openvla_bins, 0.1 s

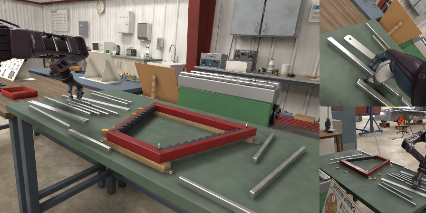R -467 -47 1220, -7 96 26, 57 -18 80, 22, tips 13 22 104, 20 57 105, 5 57 105, -8 34 56, -18 32 50. Base. Camera 335, 7 -96 -27

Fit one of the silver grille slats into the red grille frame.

128 129 128 128 128 128 71 128 128 128 128 128 128 128 128 128 128 128 128 128 128 128 128 128 128
